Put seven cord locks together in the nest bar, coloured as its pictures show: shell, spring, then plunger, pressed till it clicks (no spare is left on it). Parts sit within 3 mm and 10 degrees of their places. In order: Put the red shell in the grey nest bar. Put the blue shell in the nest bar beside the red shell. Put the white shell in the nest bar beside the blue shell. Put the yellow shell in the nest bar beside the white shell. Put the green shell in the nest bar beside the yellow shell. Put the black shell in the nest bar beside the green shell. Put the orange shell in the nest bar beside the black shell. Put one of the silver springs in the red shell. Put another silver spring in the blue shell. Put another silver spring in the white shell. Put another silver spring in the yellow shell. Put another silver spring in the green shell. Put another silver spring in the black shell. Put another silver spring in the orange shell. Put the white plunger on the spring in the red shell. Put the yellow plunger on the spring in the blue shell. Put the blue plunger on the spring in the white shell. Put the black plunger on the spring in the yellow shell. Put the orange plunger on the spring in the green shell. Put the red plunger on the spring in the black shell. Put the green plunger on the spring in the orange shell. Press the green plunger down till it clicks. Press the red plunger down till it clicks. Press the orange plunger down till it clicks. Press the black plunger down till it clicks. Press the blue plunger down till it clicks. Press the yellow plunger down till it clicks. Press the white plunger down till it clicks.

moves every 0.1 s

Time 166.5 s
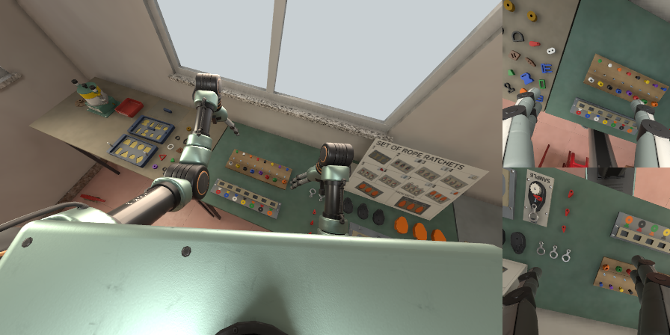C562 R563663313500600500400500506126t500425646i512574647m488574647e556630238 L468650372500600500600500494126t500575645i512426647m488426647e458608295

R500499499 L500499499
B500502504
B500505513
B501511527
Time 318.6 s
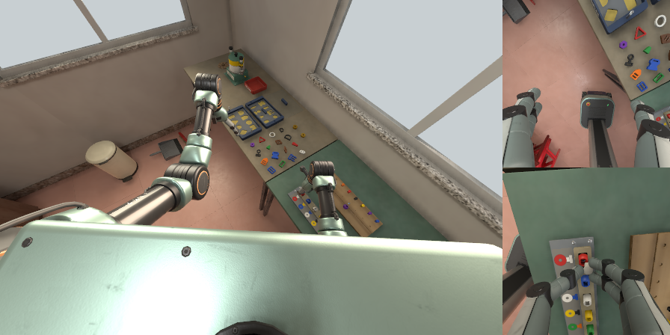C562 R569698321505600503587494549006t500488646i512511646m488511646e561630239 L468650372500600500600500494126t500575645i512426647m488426647e458608295

R497502498
R499501499
hold
hold
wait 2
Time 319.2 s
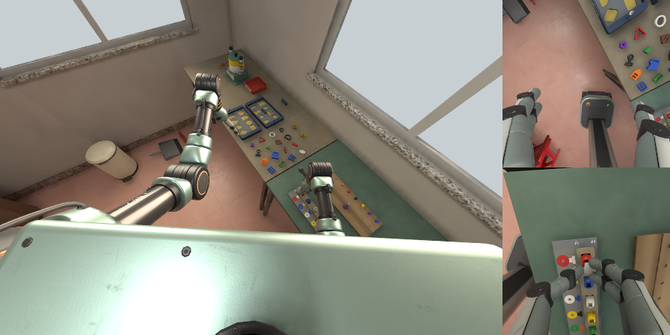C562 R567699320505600503587494549006t500488646i512511646m488511646e560630239 L468650372500600500600500494126t500575645i512426647m488426647e458608295

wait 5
R501499499
hold
R500499499
hold
hold
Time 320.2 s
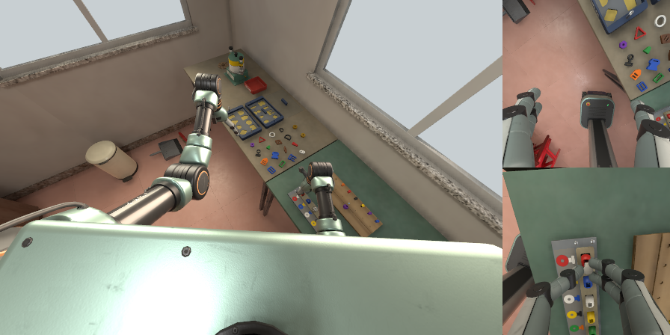C562 R568699320505600503587494549006t500488646i512511646m488511646e560630239 L468650372500600500600500494126t500575645i512426647m488426647e458608295

R500502499
R501504499
R501506499
R500506498
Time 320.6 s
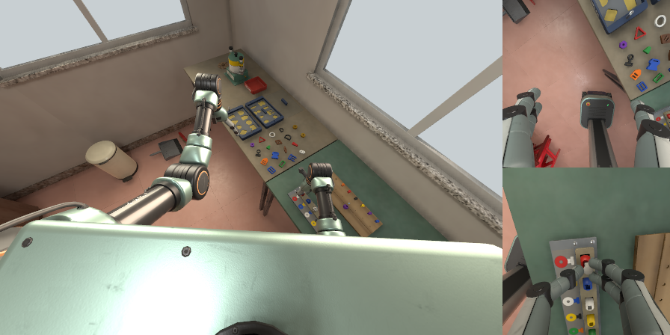C562 R568701320505600503587494549006t500488646i512511646m488511646e560630239 L468650372500600500600500494126t500575645i512426647m488426647e458608295

R499505499
R499502499t500502499
hold
hold
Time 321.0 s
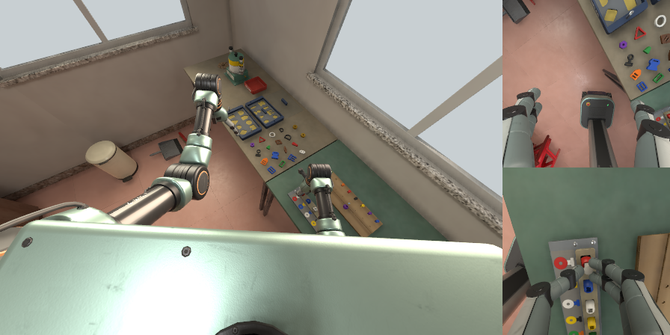C562 R568702320505600503587494549005t500488645i512512646m488511646e560630239 L468650372500600500600500494126t500575645i512426647m488426647e458608295

hold
Rt500501500
Rt500499500i500499500m500499500
Rt500498500i500502500m500502500
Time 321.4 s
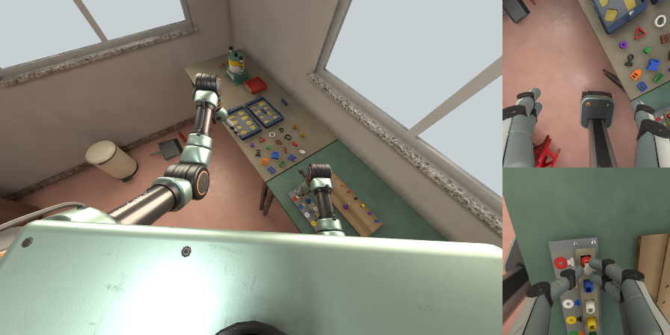C562 R568702320505600503587494549006t500488645i512512646m488511646e560630239 L468650372500600500600500494126t500575645i512426647m488426647e458608295

Rt500497500i500503500m500503500
Rt500496500i500505500m500505500
Rt500496500
hold
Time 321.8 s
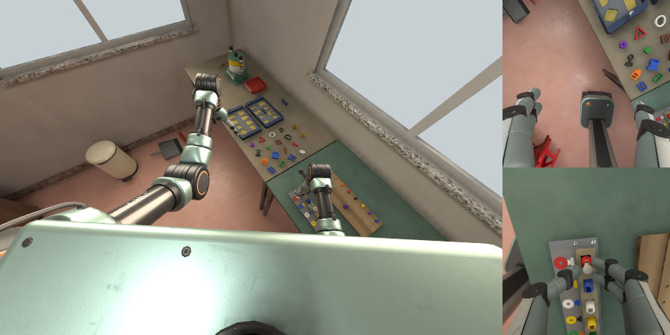C562 R568702320505600503587494549015t500484645i512516647m488515647e560630239 L468650372500600500600500494126t500575645i512426647m488426647e458608295

Rt500498500
Rm500501500
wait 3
R500496499
R500490499
R507487498
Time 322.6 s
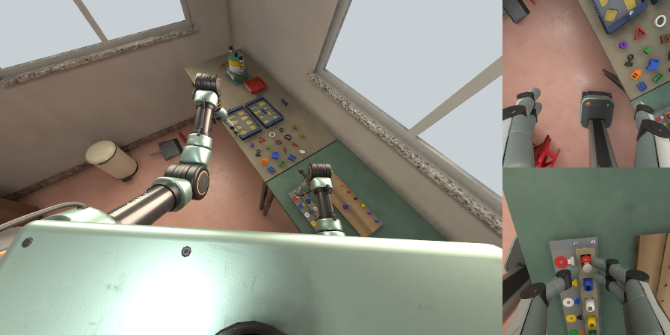C562 R568701320505600503587494549017t500482645i512517647m488517647e560630239 L468650372500600500600500494126t500575645i512426647m488426647e458608295

R518489495
R532493492
R544497490
R551498488500499500500
